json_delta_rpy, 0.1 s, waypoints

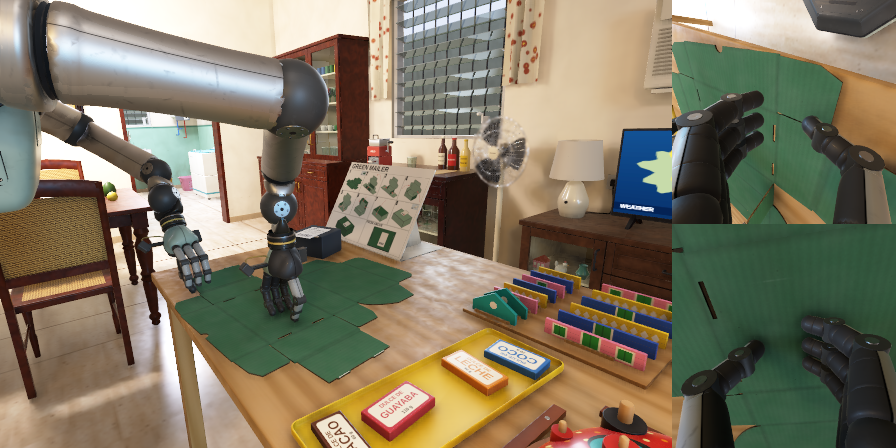R 502 -43 19, 0 -1 -100, -7 100 -1, 36, tips 0 -29 144, 23 25 145, 0 25 145, -23 25 145. L 365 167 52, 6 -57 -82, -8 82 -57, 37, tips 0 27 144, 23 -28 147, 0 -28 147, -23 -28 147. Base. Camera 152 -751 411, 55 80 -25, 82 -58 -4

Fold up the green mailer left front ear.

{"right": {"position": {"x": -1.8, "y": 0.0, "z": -10.7}, "rotation": {"roll": 0.4, "pitch": 0.4, "yaw": -0.1}, "grip": 0.31, "thumb": {"thumb_x": 0.0, "thumb_y": -0.1, "thumb_z": 0.7}, "index": {"index_x": 0.0, "index_y": 2.5, "index_z": 1.8}, "middle": {"middle_x": 0.0, "middle_y": 2.3, "middle_z": 0.9}, "ring": {"ring_x": 0.0, "ring_y": 2.3, "ring_z": 1.0}}, "left": {"position": {"x": 0.2, "y": 1.1, "z": 0.2}, "rotation": {"roll": -0.5, "pitch": 0.0, "yaw": 0.0}, "grip": 0.31, "thumb": {"thumb_x": 0.0, "thumb_y": 2.3, "thumb_z": 0.1}, "index": {"index_x": 0.0, "index_y": -0.3, "index_z": 0.4}, "middle": {"middle_x": 0.0, "middle_y": -0.6, "middle_z": 0.6}, "ring": {"ring_x": 0.0, "ring_y": -0.6, "ring_z": 0.6}}, "base": {"forward": -0.1, "left": 0.2, "turn_left": 0.0}}
